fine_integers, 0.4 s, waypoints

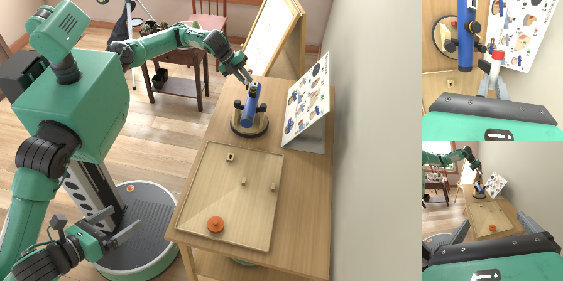R 369 -372 407, 45 84 -30, 87 -34 35, 110. L 576 355 307, 65 -3 -76, 76 -2 65, 17. Base. Camera 690 -663 1100, -18 63 -75, 97 23 -4
36916,-37206,40667,-16745,-15027,-15512,11000,57607,35504,30716,18318,17729,6479,1655,0,0,0

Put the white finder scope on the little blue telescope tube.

36899,-37180,40675,-16747,-15038,-15516,11000,59297,47197,30600,18279,17743,6545,25,-3,23,1
